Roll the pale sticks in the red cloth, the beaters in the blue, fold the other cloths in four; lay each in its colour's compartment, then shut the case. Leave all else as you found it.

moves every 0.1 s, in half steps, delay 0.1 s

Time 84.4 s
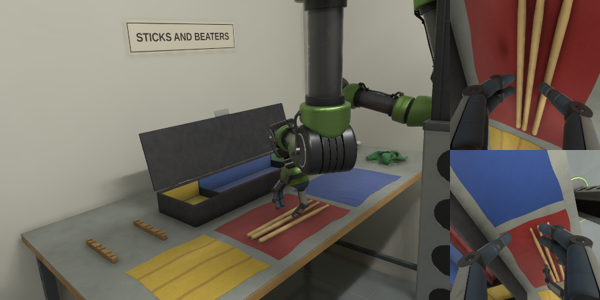C514 R582587548500600500542500409043t500470645i512530646m488530646e654542474 L543613505476594526559535427038t500530645i512475647m488475647e551547417

R503518479499494501500t500512497i500491498m500491498 L467484475497536521500
R504518480499494501500t500497501i500500501m500500501 L463490474493538519500
R504518480500494500500t500497501 L463492474490538519500
R506518479500494500500 L463492474490538519500
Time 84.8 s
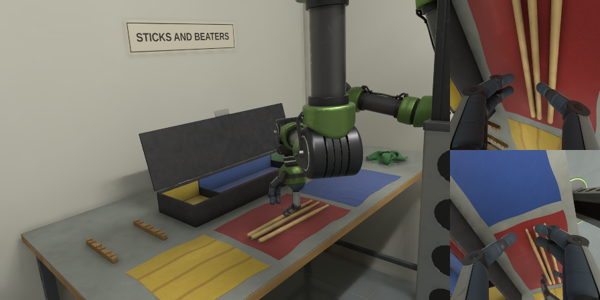C514 R583590545500600500545500411028t500478644i512523645m488523645e656541473 L538610502471590531540541418036t500527645i512474647m488474647e551547413

R503516479 L463492474490538519500
R503516479501494501500 L463492474489538518500
R503516479 L463492474489538518500
R504516480500494500500 L463492474489538518500
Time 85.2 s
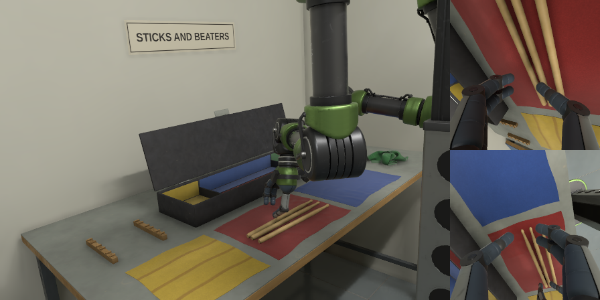C514 R583593541500600500547500412035t500473645i512525646m488525646e659540472 L532609498469589533516539409036t500527645i512474647m488474647e551546410

R503516482500494500500 L466492474491538516500
R503516482 L469494474491538516500
R501516480500496500500 L472494474489538515500
R501514480500496500500 L473494476488540513500
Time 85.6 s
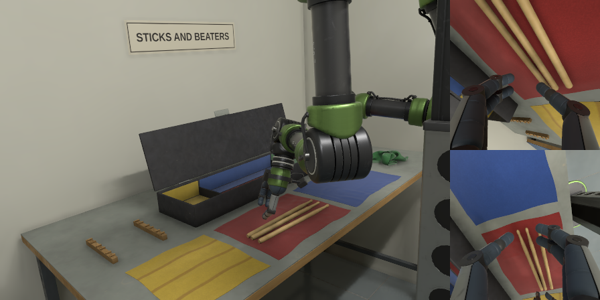C514 R584596538500600500551500414035t500473645i512525646m488525646e662539471 L526608494468588535491534406036t500527645i512474647m488474647e552546405

R501514480500494500500 L477494477487540512500
R500514482 L481494479487540509500
R500514482499494501500 L483496478485540508500
R500514482 L486496481485540508500
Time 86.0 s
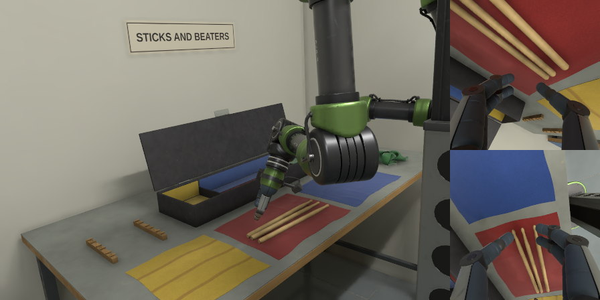C514 R584599535500600500553500415035t500473645i512525646m488525646e665538472 L521607489471589535464524410036t500527645i512474647m488474647e553545400

R500514482500496500500 L488498481484540506500
R498514480500496500500 L491498481486540505500
R498512480501496501500 L491498481484540503500
R498512483500496500500 L493498483484540503500
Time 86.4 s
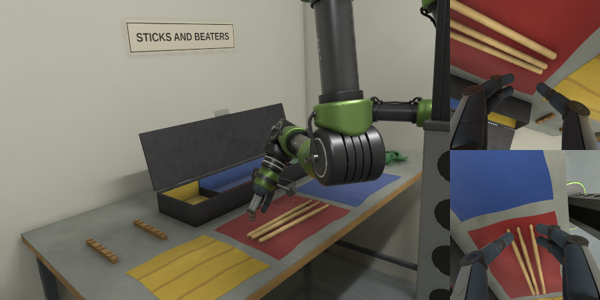C514 R583601532500600500555500416035t500473645i512525646m488525646e666538473 L520607486476591534445516418036t500527645i512474647m488474647e554544397

R498512483500496500500 L493498483483538505500
R498512483500496500500 L493498483483538505500
R498512483500496500500 L493496483483540505500
R498512483500496500500 L493498483484540503500
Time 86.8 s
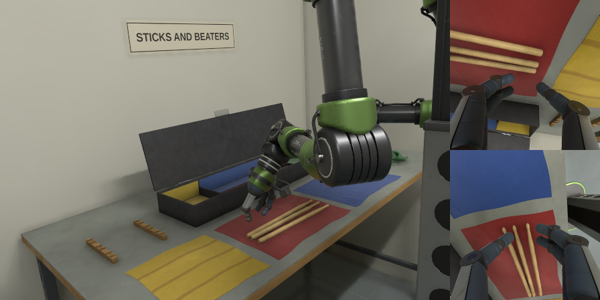C514 R583603529500600500557500418035t500473645i512525646m488525646e669537474 L518606483482594529425506434036t500527645i512474647m488474647e555543394

R498512483500496500500 L493498483484540503500
R498512483500496500500 L493498483484540503500
R498512483500496500500 L494496484484540503500
R498512483500496500500 L495498483484540503500
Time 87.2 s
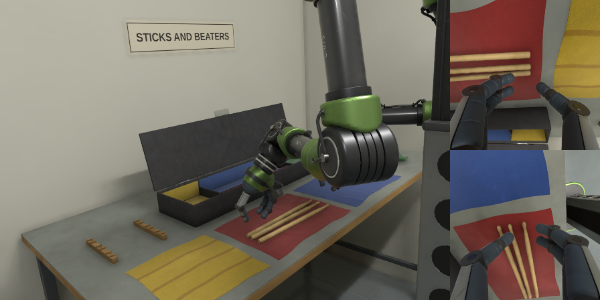C514 R583605526500600500559500419035t500473645i512525646m488525646e671537476 L517606480487596523411499454036t500527645i512474647m488474647e556543391

R498512483500496500500 L497500484484540503500
R498512483500496500500 L500502484484540503500
R498512483500496500500 L501502486484540503500
R497512481499496501500 L507504486487540503500
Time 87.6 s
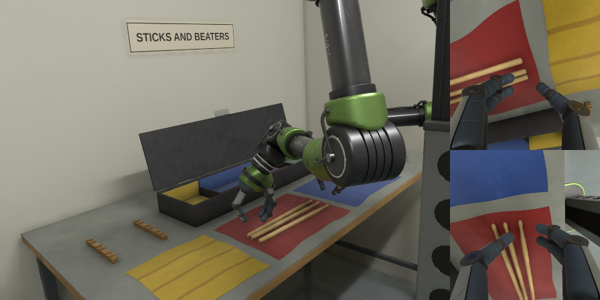C514 R582608523500600500561500421035t500473645i512525646m488525646e672536478 L517606477490598516403494477036t500527645i512474647m488474647e557542388

R497512481499496501500 L509506486489540502500
R497512481500496500500 L515508487490542501500
R498512483500496500500 L519510488490542501500
R498512483500496500500 L523512490492542499500
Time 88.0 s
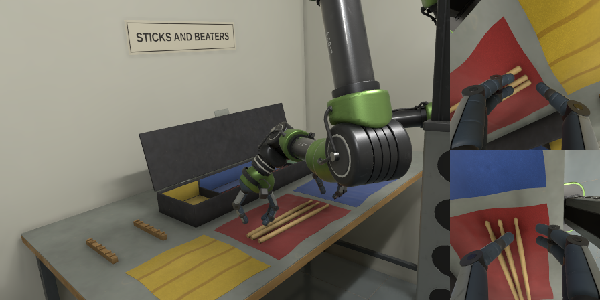C514 R582610520500600500563500422035t500473645i512525646m488525646e673536481 L518607475492599511400492502036t500527645i512474647m488474647e558540385

R498512483500496500500 L527514492492542499500
R498512483500496500500 L532516493493542498500
R498512483500496500500 L533518492493544498500
R497512484500496500500 L536518492493544498500
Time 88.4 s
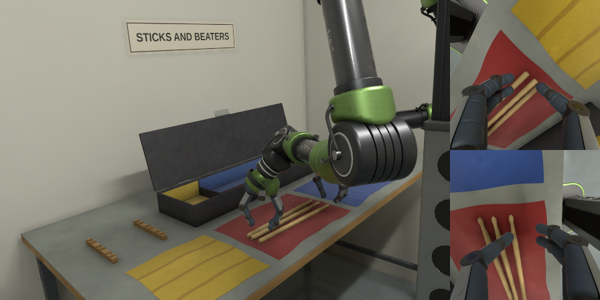C514 R582612518500600500565500424035t500473645i512525646m488525646e674536483 L522609474495600508403493524036t500527645i512474647m488474647e557539382

R498512483500496500500 L536518492493542498500
R495512483500496500500 L537518494493542498500
R498512483500496500500 L536520492495542497500
R497512484500496500500 L536520495495544497500
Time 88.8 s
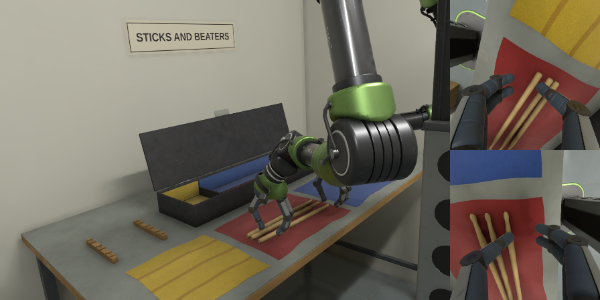C514 R581614515500600500566500425035t500473645i512525646m488525646e675536485 L529613472497600504412495548036t500527645i512474647m488474647e556538378

R498512483500496500500 L534518494495542497500
R498510486 L530516495495536497500
R498506489 L523512496496526498500
R499504493499498501500 L514508498499516499500
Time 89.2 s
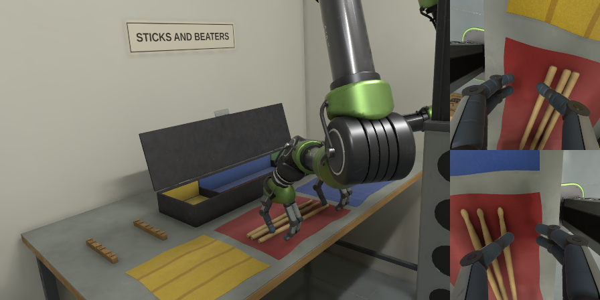C514 R581616512500600500568500427035t500473645i512525647m488525646e675536489 L535616471499600501428499570036t500527645i512474647m488474647e554537376

L507502499
hold
hold
hold
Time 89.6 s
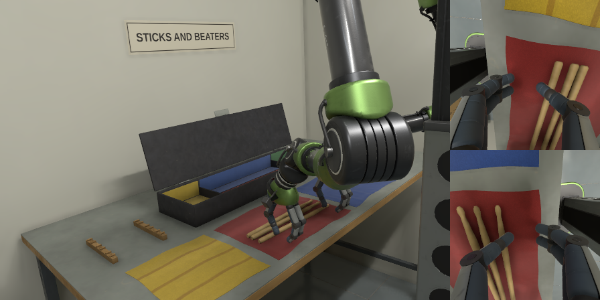C514 R580616511499600500569500427035t500473645i512525646m488525646e675536489 L536617471500600500432500573036t500527645i512474647m488474647e553536376

hold
hold
R499500501
R497500503
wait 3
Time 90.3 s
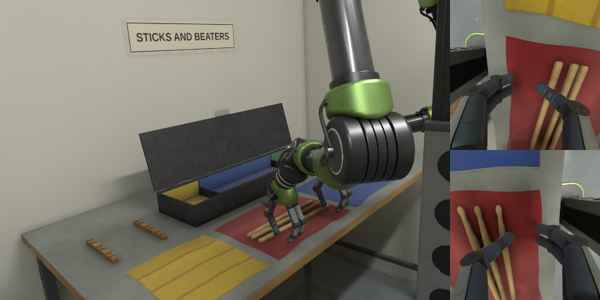C514 R580617511499600500569500427035t500473645i512525646m488525646e674536488 L536617471500600501432500573036t500527645i512474647m488474647e554536376

R503510497501500499500 L503510500499500499500i500501500m500501500
R504518496t500503499i500497499m500497499 L503520500t500497499i500504499m500503499
R506524495t500501500i500499500m500499500 L503526500t500498500i500501500m500501500
R504522496t500503499i500497499m500497499 L501522499t500497499i500503499m500502499
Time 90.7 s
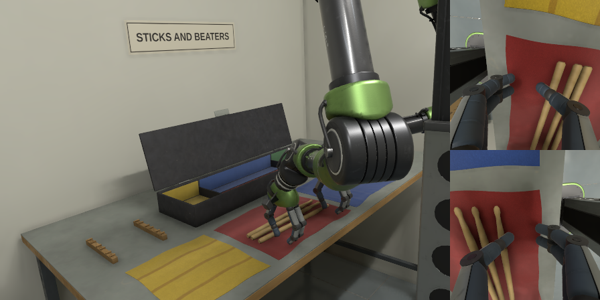C514 R581619511500600500569500427033t500474645i512524646m488524646e674537489 L537619471501600500432500573032t500525645i512477647m488476646e553537377

R503520497t500507499i500495499m500495499 L501518499t500500501i500499500m500500501
R501516499t500501500i500499500m500499500 L501514499
R500510500t500498501i500502501m500502501 L501510499m500499500
hold
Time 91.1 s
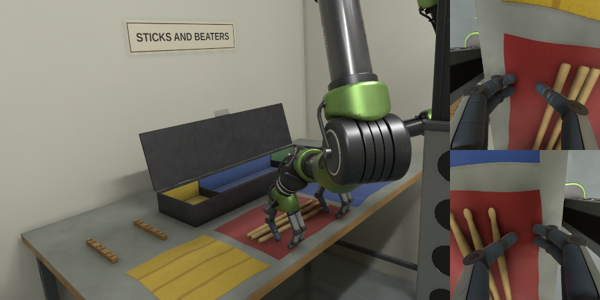C514 R581622511500600500569500427028t500477645i512522646m488522646e674537490 L537622471500600500432500573032t500525646i512476646m488476647e553537377

hold
Rt500502501i500498501m500498501 Lt500496500i500504500m500504500
Rt500503501i500497501m500497501 Lt500495500
Rt500504501i500496501m500496501 Li500504500
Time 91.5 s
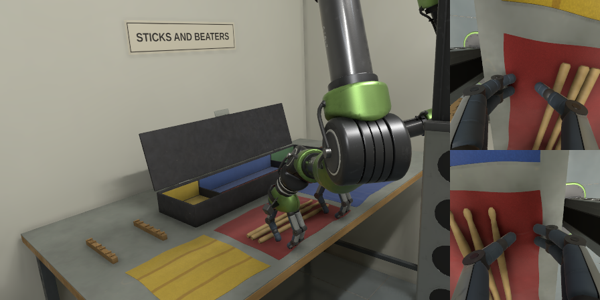C514 R581622511500600500569500427027t500477645i512521646m488521646e674537490 L537622471500600500432500573030t500524645i512478646m488477646e553537377

Rt500505500i500495500m500495500 Lt500495500i500504500m500504500
Rt500505500i500495500m500495500 Lt500495500i500504500m500504500
Rt500506500i500495500m500495500 Lt500495500i500504500m500504500
Rt500505500i500495500m500495500 Lt500495500i500504500m500504500
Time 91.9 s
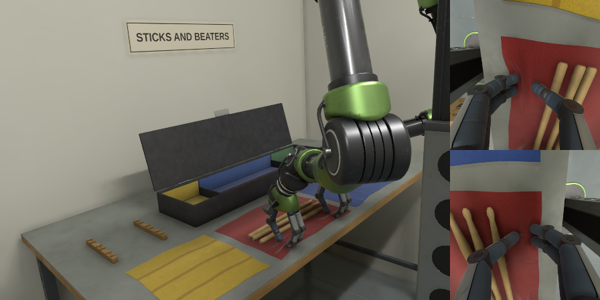C514 R581622511500600500569500427017t500482646i512516646m488516646e674537490 L537622471500600500432500573020t500519645i512482646m488482646e553537377

R503504500t500505500i500495500m500495500 Lt500496500i500504500m500504500
Rt500505500i500495500m500495500 Lt500496500i500504500m500504500
Rt500505500i500495500m500495500 Lt500496500i500504500m500504500
Rt500505500i500495500m500495500 Lt500496500i500504500m500504500
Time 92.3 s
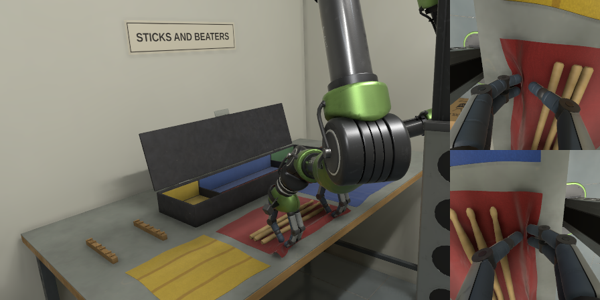C514 R581622511500600500569500427004t500489646i512510646m488510646e674537490 L537622471500600500432500573010t500513645i512487646m488486646e553537377

Rt500505500i500495500m500495500 Lt500496500i500504500m500504500
Rt500505500i500495500m500495500 Lt500496500i500504500m500504500
Rt500505500i500495500m500495500 Lt500496500i500504500m500504500
Rt500503500i500495500m500495500 Lt500496500i500504500m500504500
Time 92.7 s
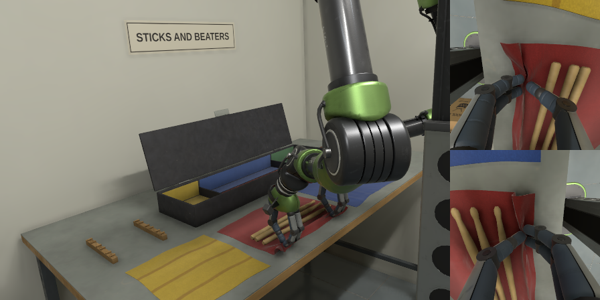C514 R581621511500600500569501427000t500493646i512506647m488506647e674537490 L537622471500600500432500573003t500510645i512491646m488490646e553537377

Rt500502499i500499499m500499499 Lt500496500i500504500m500504500
Rt500513493i500490495m500490495 Lt500496500i500504500m500504500
Rt500524486i500482490m500482490 Lt500496500i500504500m500504500
Rt500530481i500476487m500476487 Lt500501500i500505500m500505500
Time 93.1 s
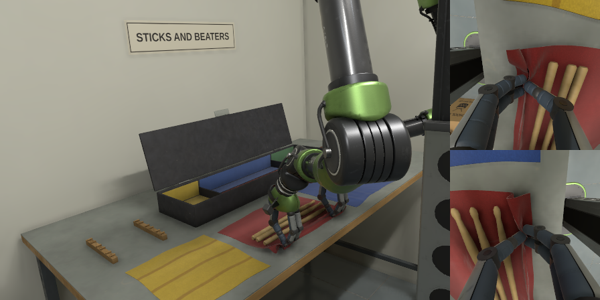C514 R581622511500600500569500427000t500494645i512505647m488504646e674537490 L537621471500600500432500573000t500507646i512494647m488493647e553537377

Lt500501500i500505500m500506500
Li500505500
Lt500487495i500508496m500508496
Lt500476488i500516491m500516491
Lt500469480i500522486m500522486
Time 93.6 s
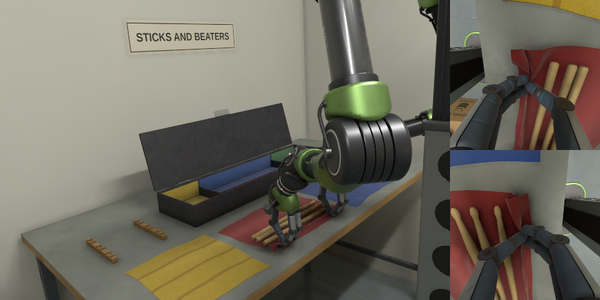C514 R581622511500600500569501427000t500494645i512504646m488504646e674537490 L537621471501600500432500573000t500508646i512497647m488496647e553537377

Lt500470481
Li500521487
Lt500472482
hold
hold
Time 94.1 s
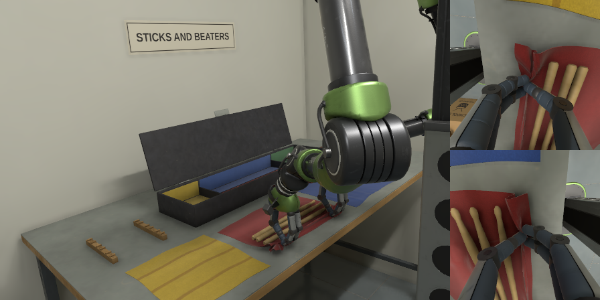C514 R581622511500600500569500427000t500494645i512504646m488504646e674537490 L537622471501600500432500573000t500506645i512498646m488496646e553537377

R501500501 L499500499
R501494501 L499496499
R500488503 L497488500
R497480503 L497482503
R494476505 L494476505497500500500
R490474509499500499500 L492474509
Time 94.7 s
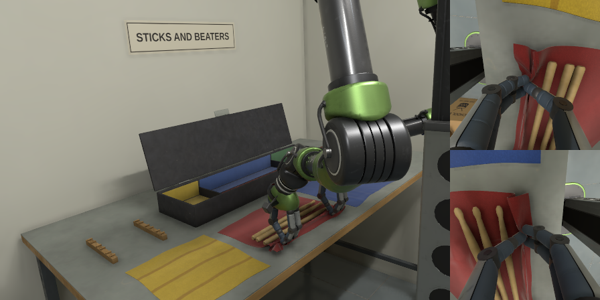C514 R580619511500600500569500427000t500494645i512504646m488504646e674537489 L537620472501600500432501573000t500506645i512498646m488496646e554537377

R485474516497500497500 L488474516497500497500
R479476521496500496500 L483478520496500496500
R476478524495500494500 L477478526495500494500
R474480525495500494500 L477480526493500495500
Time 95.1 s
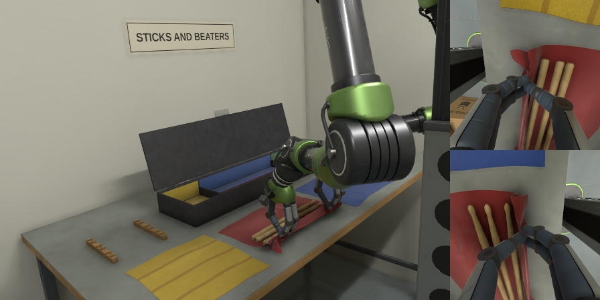C514 R578616513501600499569498427000t500494645i512504646m488504646e672538487 L535616474502600498432503573000t500506645i512498646m488496646e555538379

R479482521495500494500 L479484521495500497500
R483486517 L485486516496500498500
L491492508497500497500
R496496504
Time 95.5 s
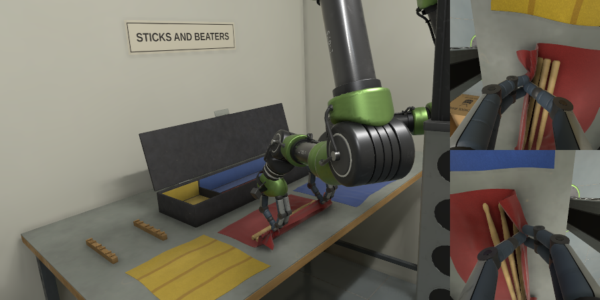C514 R574612517505600496569494428000t500494645i512504646m488504646e665540485 L531613478505600495432507573000t500506645i512498646m488496646e558540385

hold
hold
hold
hold
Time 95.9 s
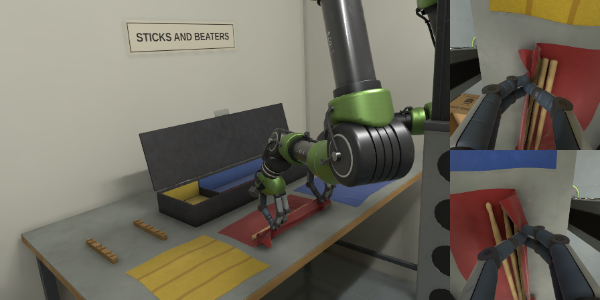C514 R574612518505600496569494428000t500494645i512504646m488504646e665540485 L531612478506600494432508573000t500506645i512498646m488496646e558541385

hold
hold
hold
hold
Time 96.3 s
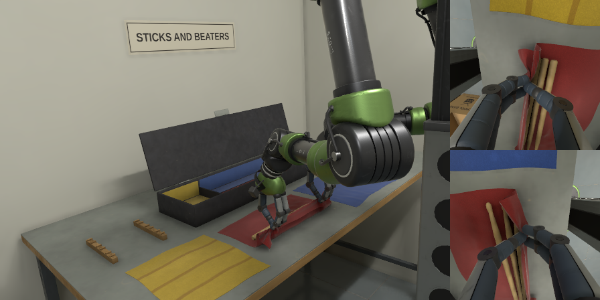C514 R574612518505600496569494428000t500494645i512504646m488504646e665540485 L531612478506600494432508573000t500506645i512498646m488496646e558541385

hold
hold
hold
hold
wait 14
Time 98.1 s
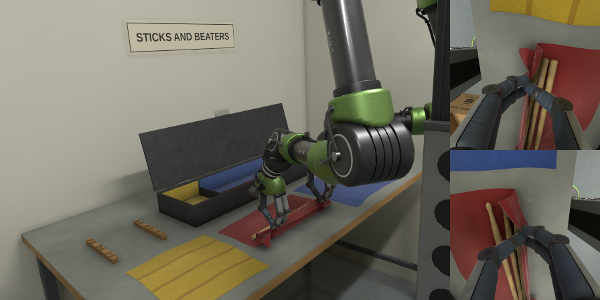C514 R574612518505600496569493427000t500494645i512505647m488504646e665540485 L531612478506600494432508573000t500506645i512498646m488496646e558541385

R501500499499500501500 L500500500
hold
hold
hold
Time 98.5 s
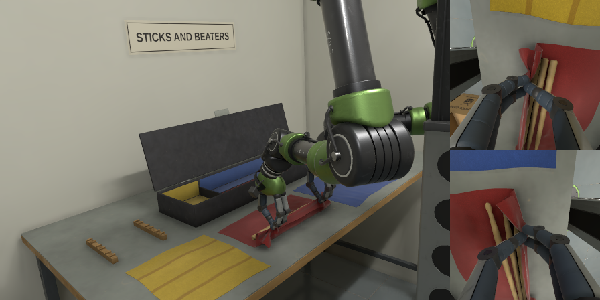C514 R574612517505600495568493427000t500495645i512504647m488504646e665540485 L531612478506600494432508573000t500506645i512498646m488496646e558541385

hold
hold
hold
hold
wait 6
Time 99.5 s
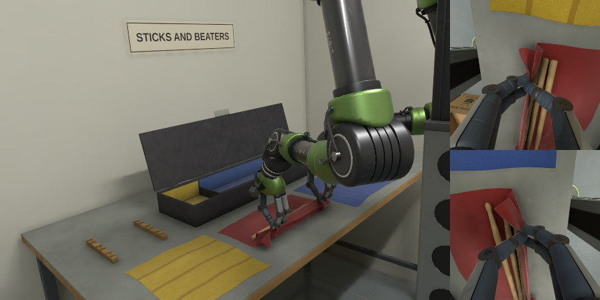C514 R574612517505600495568493427000t500495645i512504647m488504647e665540485 L531612478506600494432508573000t500506645i512498646m488496646e558541385

hold
hold
hold
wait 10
R497500505499500499500 L496500504499500499500
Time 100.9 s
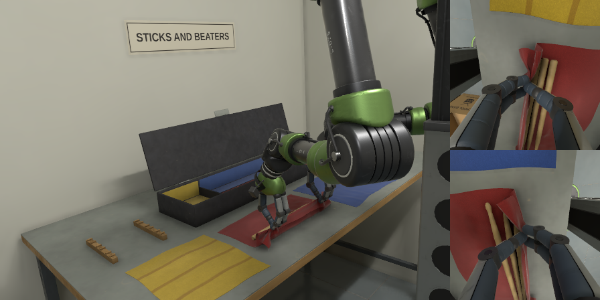C514 R574612517505600495568493427000t500495645i512504647m488504647e665540485 L531612478506600494432508573000t500506645i512498646m488496646e558541385

R491500511497500497500 L492502509497500497500
R485502519495500494500 L485504516493500495500
R480504523492500491500 L480506523491500492500
R476506527489500491500 L476506527489500491500
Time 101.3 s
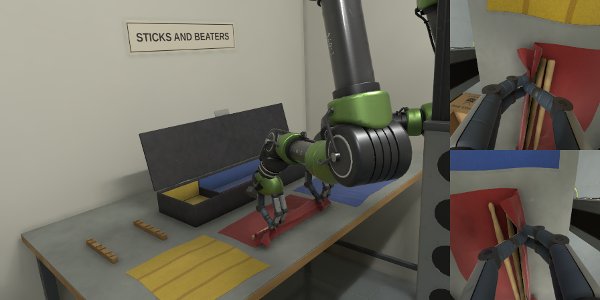C514 R572613520508599493568489428000t500495645i512504647m488504647e660542484 L529613480508599491432512573000t500506645i512498646m488496646e558542390

R474506528489500491500 L476506527489500491500
R476506527489500491500 L476506527489500491500
R477506526491500490500 L476506524491500492500
R477508523492500491500 L477506523492500491500
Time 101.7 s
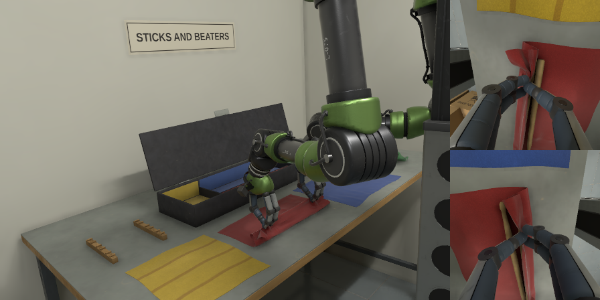C514 R568614524512598487567482428000t500495645i512504647m488504647e653544485 L525614484513598486433519572000t500506645i512498646m488497646e558544398

R477508523492500491500 L479506521492500491500
R477508523491500492500 L479508521491500492500
R480508523489500491500 L480508523491500492500
R480508523489500491500 L480508523491500492500
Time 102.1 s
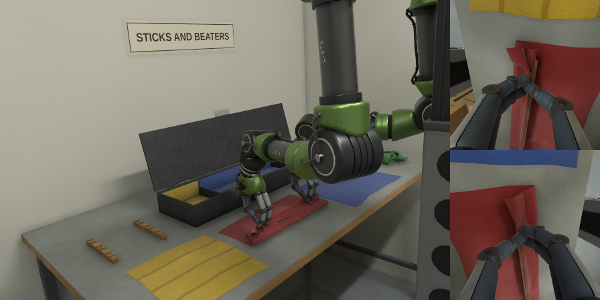C514 R564615528518597481566474430000t500495645i512504647m488504647e644546488 L521616488518596481434527570000t500506645i512498646m488497646e556546406

R480508523492500491500 L480508520492500491500
R482506519493500493500 L483506517493500493500
R488504513495500494500 L487504512493500495500i500520488
L493502507
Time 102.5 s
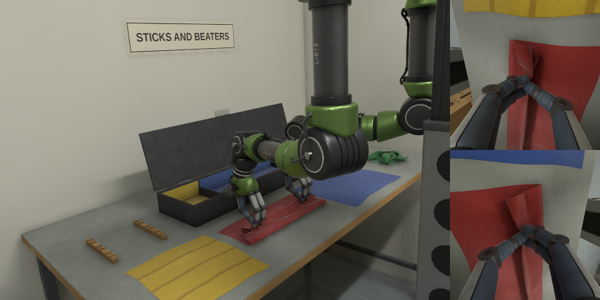C514 R561617532523594476565467431000t500495645i512504647m488504647e636547492 L518617492523594476436533569000t500506645i512498646m488497646e553547414

hold
L501500499
R501498499
hold
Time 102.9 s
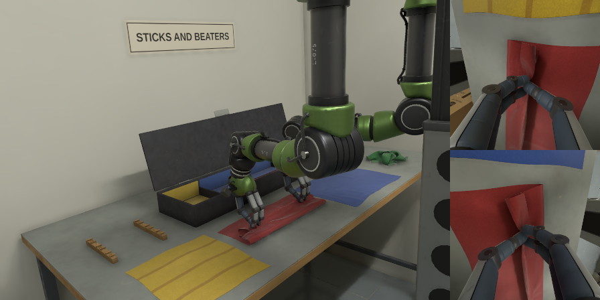C514 R560617532524594475564466432000t500495645i512504647m488504647e634547493 L518617492523594474436535569000t500506645i512498646m488497646e552547417

R500500500
hold
hold
hold
